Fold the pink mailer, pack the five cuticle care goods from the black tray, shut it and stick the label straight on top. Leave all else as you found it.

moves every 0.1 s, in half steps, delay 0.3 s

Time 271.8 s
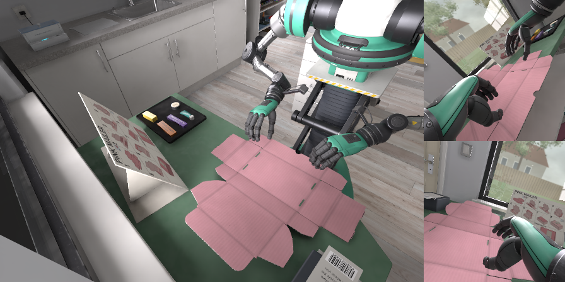C545 R528637386491581442424457451060t515510625i521584625m504584625r488585622l472587609e538618512 L570644364452587492586549516030t515475624i521431625m504431625r488430622l472428610e695594351

R445488482497514470500 L478512573496514531500
R451490485498514474500 L479514563496512525500
R455490487498512477500 L485524549496510520500
R461492487499510479500 L490530539495506515500
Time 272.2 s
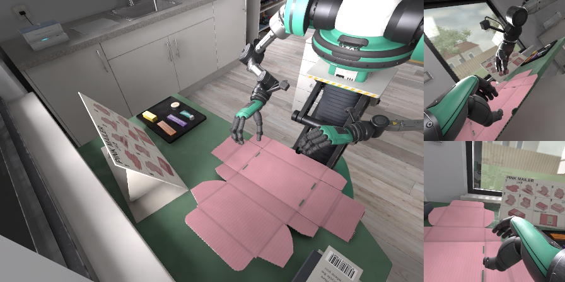C545 R516634382503580440411475461060t515510625i521584625m504584625r488585622l472587609e533618506 L565646381431572495572569508030t515475624i521431625m504431625r488430622l472428610e698610369

R459494486499512479500 L492532532497506514500
R453498478498514474500e487500466 L489542521500504511500
R447502470498516469500e485500457 L491552505e465512538
R445508464497518465500 L496538498e481508509
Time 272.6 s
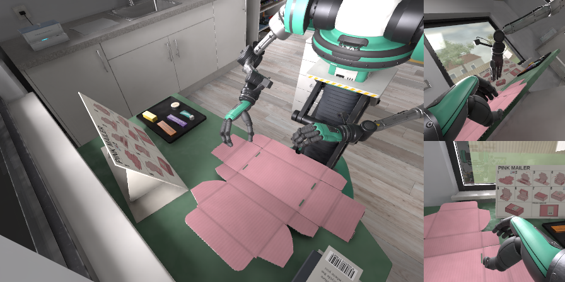C545 R507632379512578439405490469060t515510625i521584625m504584625r488585622l472587609e531618501 L562650391422562498562578502030t515475624i521431625m504431625r488430622l472428610e695624410

R446512463497518465500 Le496504496
R449514460497518467500
R451516459497518467500
R449518457497518465500
